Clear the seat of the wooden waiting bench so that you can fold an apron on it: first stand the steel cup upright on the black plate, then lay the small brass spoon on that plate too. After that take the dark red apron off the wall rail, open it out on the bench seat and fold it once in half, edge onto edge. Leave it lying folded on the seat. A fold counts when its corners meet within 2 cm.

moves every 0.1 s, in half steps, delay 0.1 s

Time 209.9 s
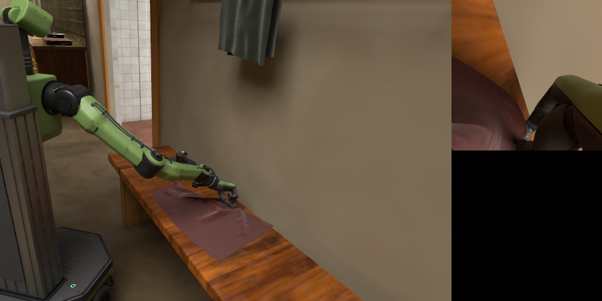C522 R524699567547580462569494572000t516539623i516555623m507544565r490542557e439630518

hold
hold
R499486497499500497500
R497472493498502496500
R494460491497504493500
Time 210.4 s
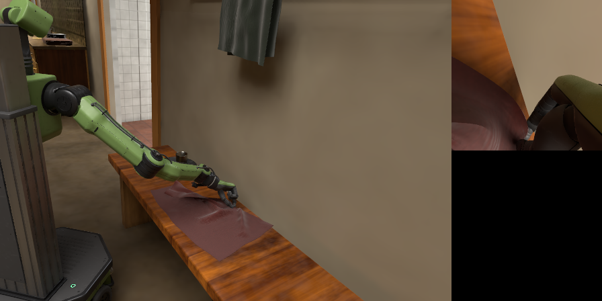C522 R524698566547579462569494573000t516540623i516555623m507545563r490543556e440629517

R489450488497506493500
R484444484497506491500
R477440480493506488500
R471442478491506489500
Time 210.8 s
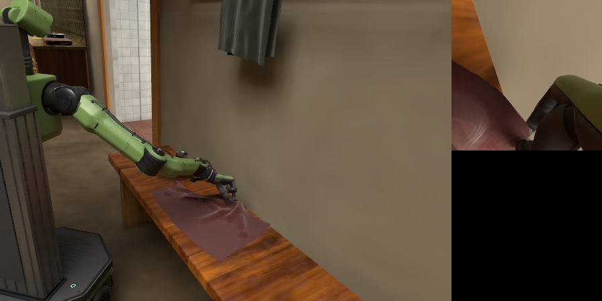C522 R521686563551575458571491570000t516540623i516555623m507545563r490543556e445619507

R467446478489506488500
R463450473487508487500
R459456468487508487500
R454464464487508487500
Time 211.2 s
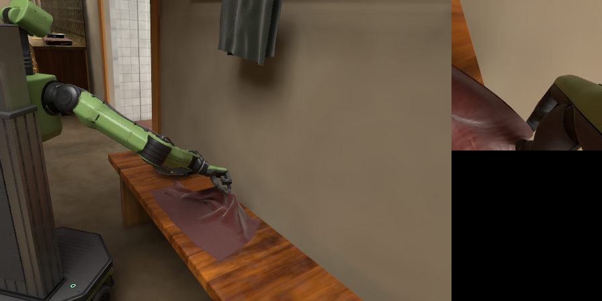C522 R515675558555567450573490568000t516540623i516555623m507545563r490543556e449609503

R454470461487508487500
R460480466491506489500
R467488473493504493500
R482494483495504497500
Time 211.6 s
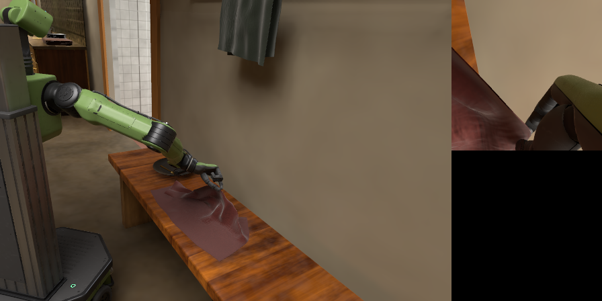C522 R505668550559557443575487565000t516540623i516555623m507545563r490543556e453597503

hold
R500500500
hold
hold
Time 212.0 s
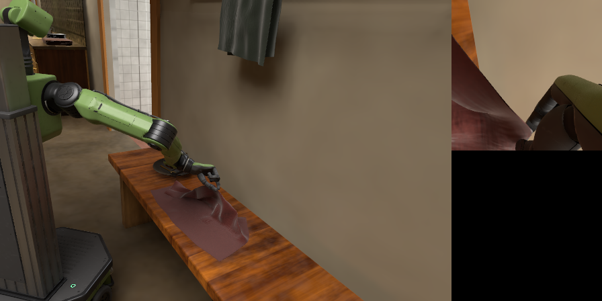C522 R503668548559555441576487564000t516540623i516555623m507545563r490543556e453596503

hold
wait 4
R483500486498502499500
R466502472498502496500
R457504464498502496500
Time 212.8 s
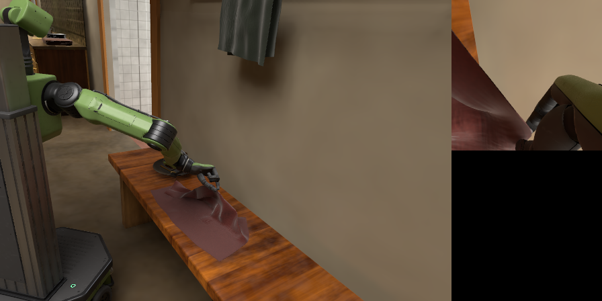C522 R501668546559554440576487564000t516540623i516555623m507545563r490543556e453594503

R454508461498504499500
R454514461502506501500
R456518461502506504500
R458524462506504506500
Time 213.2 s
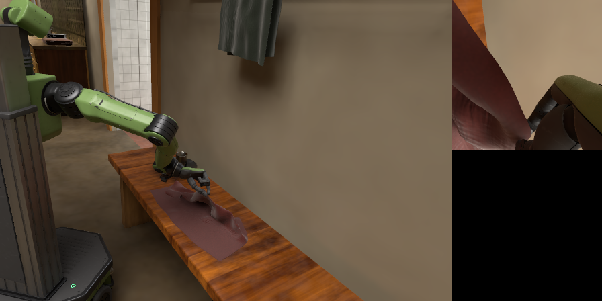C522 R492670538558553439577487562000t516540623i516555623m507545563r490543556e454591503

R459530465508504510500
R462534467511506512500
R465538466513508513500
R467542470513508516500
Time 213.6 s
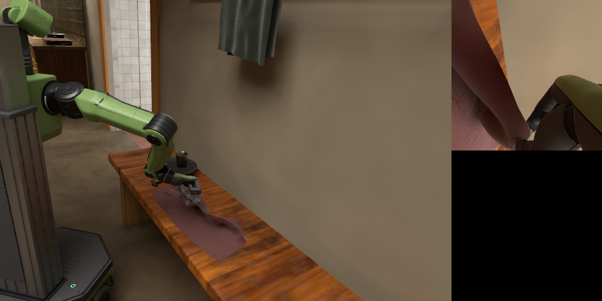C522 R483676530553561440580488559000t516540623i516555623m507545563r490543556e453591500

R471546475515510517500
R477542477516510516500
R482536483515508513500
R490522490509504508500
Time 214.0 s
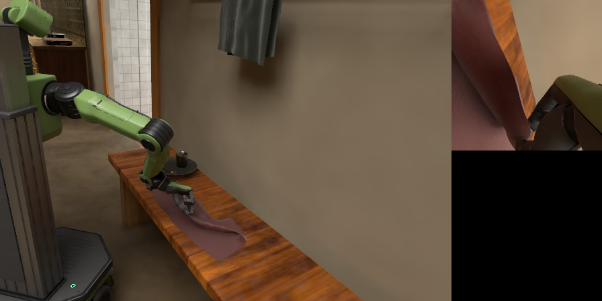C522 R476687524540574445585492551000t516540623i516555623m507545563r490543556e450594494

hold
hold
hold
hold
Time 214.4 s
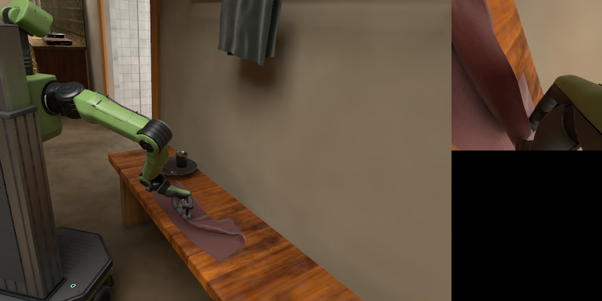C522 R475689523537576447586493550000t516540623i516555623m507545563r490543556e450594493

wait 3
R494516494508504506500
R493534488515508510500
R493538488511508512500
R493532493505504511500
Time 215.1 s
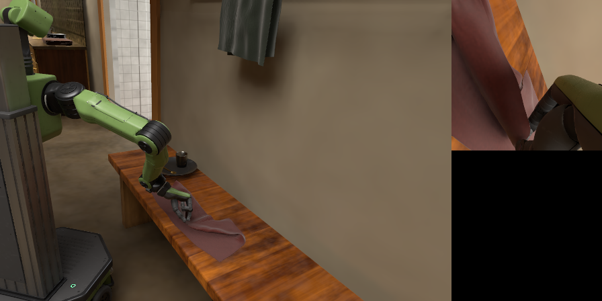C522 R474692522533580450588494547000t516539623i516555623m507545563r490543556e449595491

R495518497
hold
R499500502
hold
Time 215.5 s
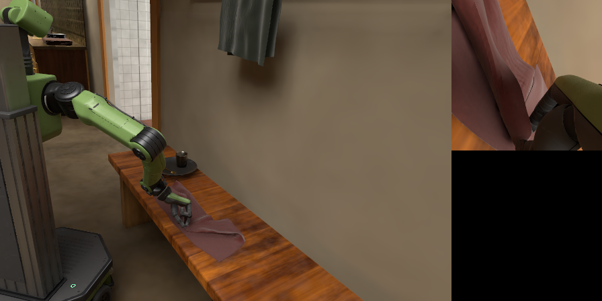C522 R473697521528583451589497546000t516539623i516555623m507545563r490543556e446599488

hold
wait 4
Rt500504499i500496499m500500502r500500502
Rt500495501i500504501m500499504r500498506
Rt500490502i499510502m500497508r500497507
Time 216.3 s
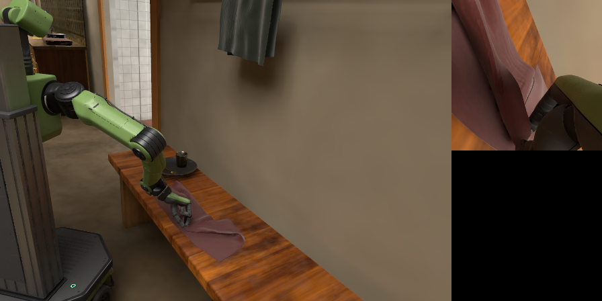C522 R473697521528583451589497546000t516539623i516555624m507545565r490542559e446599488

Rt499489502i498511502m499499509r500499506
Ri499507501r500500505
Rt500497500r500500503
Rm500500502
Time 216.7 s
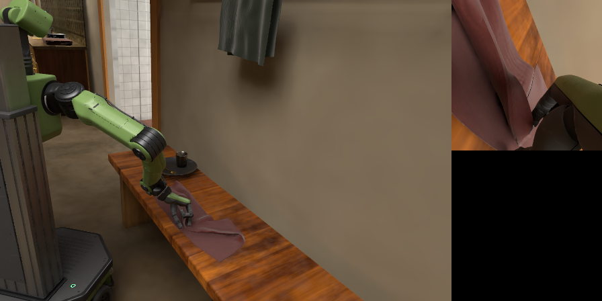C522 R473697521528583451589497546011t515528625i515566626m506543573r490540565e446599488

R497500498m500500501
R485500490499502502500
R474494485497504501500
R473474486494504494500
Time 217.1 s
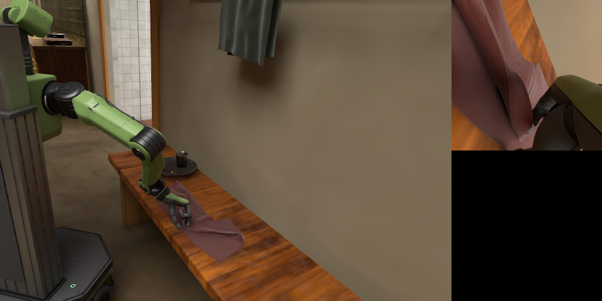C522 R471697520527583450589498545011t515528624i515566626m506543574r490540566e446599487

R478454493490504486500
R491436503489504478500
R500432510488502475500
R503456509492500483500
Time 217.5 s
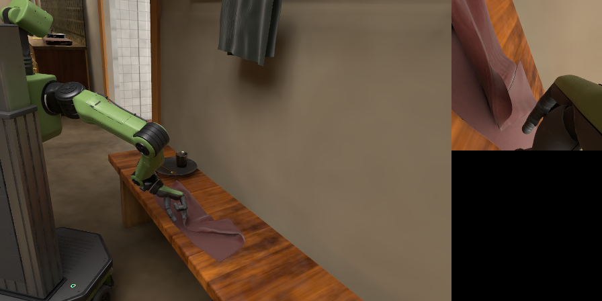C522 R468684519537574444590488543011t515528624i515566626m506543574r490540566e449595491

R502484504
hold
hold
hold
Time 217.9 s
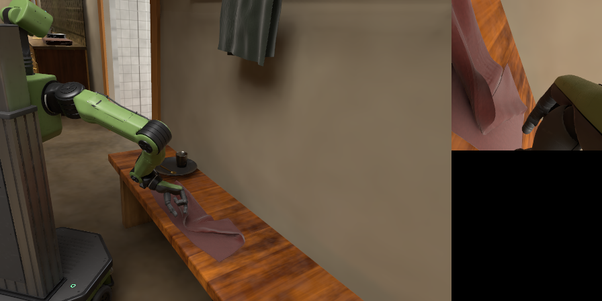C522 R468682520539572443589486543011t515528624i515566626m506543574r490540566e449594492

R519502511504498498500t500496500i500503500
R540504522505496496500
R564508538508494496500
R586508548513490495500
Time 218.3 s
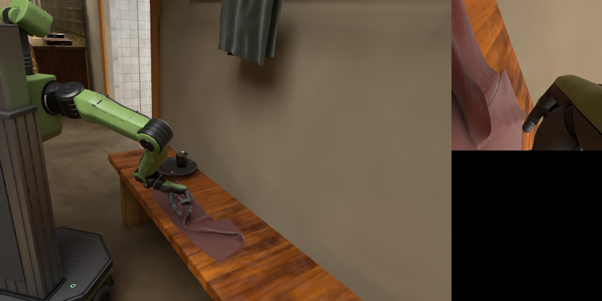C522 R474682523541573445588484544016t515525625i516568625m506543574r490540566e450594494

R598506555518488495500
R603504558520486499500
R606504557521486505500
R606502555520486509500
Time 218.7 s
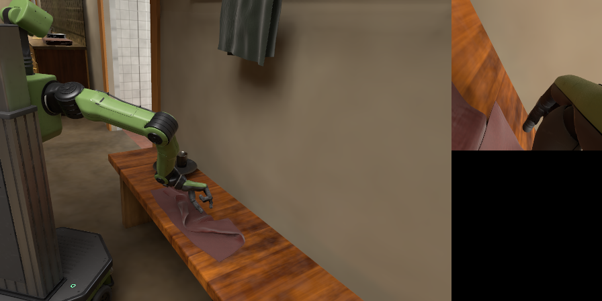C522 R496684536546579459584476549017t515524625i516569626m506543574r490540566e454590502

R596502548522486515500
R584500540521486519500
R569498530520488523500
R555498523520488528500
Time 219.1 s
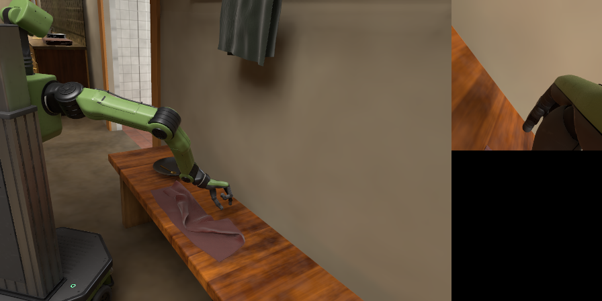C522 R516685546540589477581478554017t515524625i516569626m506543574r490540566e456587507

R542498514519490530500
R529498503520492531500
R517496497521490533500
R507492490522490535500
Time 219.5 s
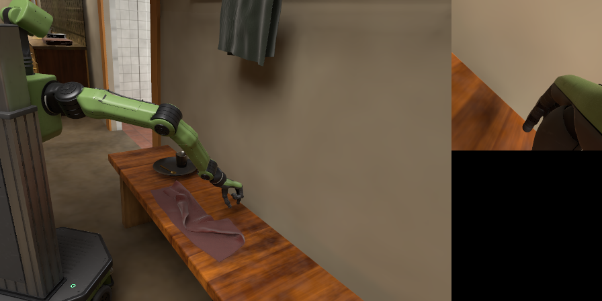C522 R523685548519598492581489557017t515524625i516569626m506543574r490540566e456585510

R497490483522490535500
R489486478522492535500
R484482474525492534500
R477480473525492531500
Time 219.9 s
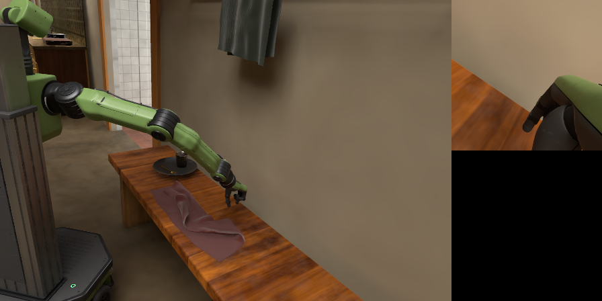C522 R521682544490599512578501562017t515524625i516569626m506543574r490540566e455589505

R479484478520494523500
R484488484515496517500
R491494492
R497498498
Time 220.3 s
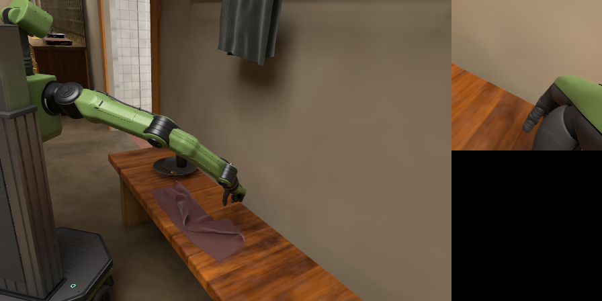C522 R518679541476595522576504565017t515524625i516569626m506543574r490540566e453593502

R497498501500500500500
hold
hold
R500510500e500510500
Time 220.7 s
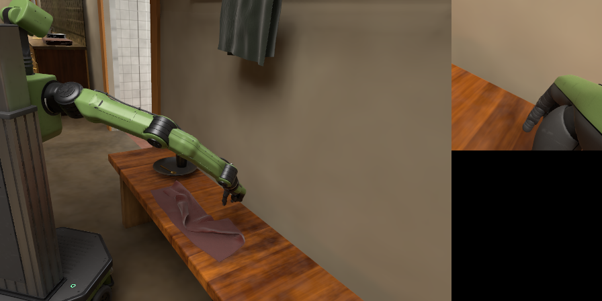C522 R517679541476595522576504565017t515524625i516569626m506543574r490540566e453593502

R500526500e500528500
R500542500e498540499
R500550500e499546497
R502550501e499548497
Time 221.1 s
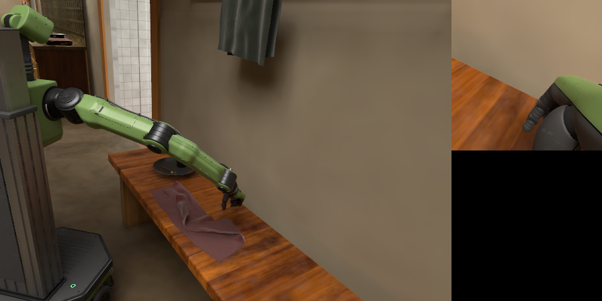C522 R517686541476595522576504565017t515524625i516569626m506543574r490540566e453598502

R502544501e500544500
R502530501e501536503
R503512499
R500502500
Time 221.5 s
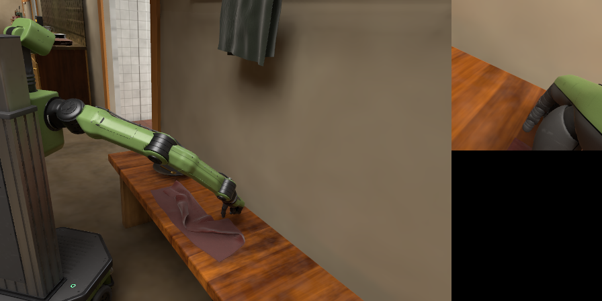C522 R517694541476595522576504565017t515524625i516569626m506543574r490540566e453607502

hold
hold
hold
R500510500498502499500
R499518502496506495500
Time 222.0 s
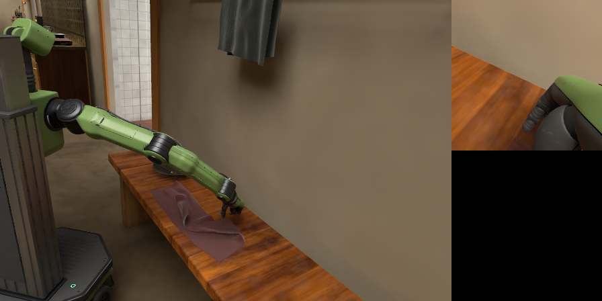C522 R517694541476595522576504565017t515524625i516569626m506543574r490540566e453608502

R499520502494508494500
R497516501496506495500
R500516500496506495500
R500514500
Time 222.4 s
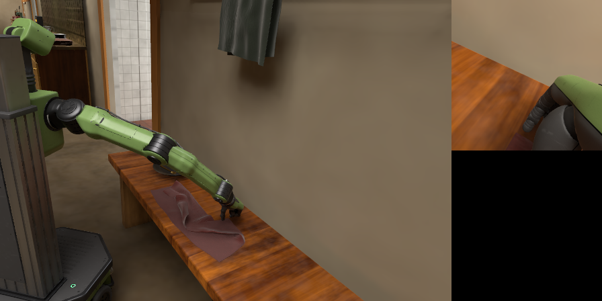C522 R517698541481596520579503562017t515524625i516569626m506543574r490540566e453608501

R499508502498502499500
hold
Ri499501500
hold
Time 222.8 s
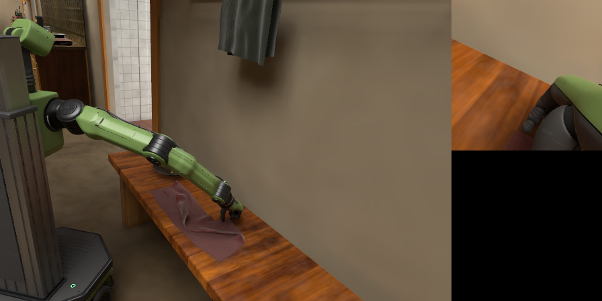C522 R517700541483597519580502560016t515524624i515568625m506543574r490540566e453609501

Rt500501500i499501500
R498504496509500501500t500502500
R496504495516500501500t500503500i499499501
R496504495515500503500t500506499i500496499m500500499r500500499
R495504497511500502500t500510498i501490498m500500497r500500497
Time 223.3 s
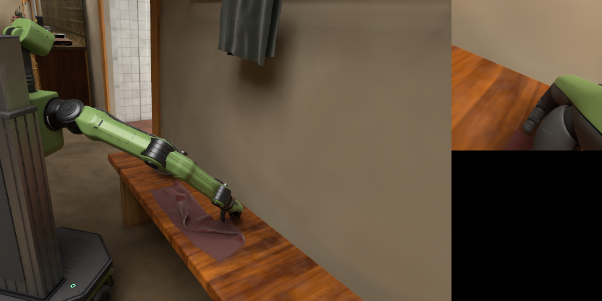C522 R517700541482595526580498560015t516526624i515568626m506543574r490540566e452611499

R498504496515500503500t501513497i502488497m500500497
R498502496523498501500t500508498i501494498m500500497r500500497
R499500494528498497500t499494502i499506502m500500502r500500502
R499500494531498494500t499492502i499507502m500500503r500500503
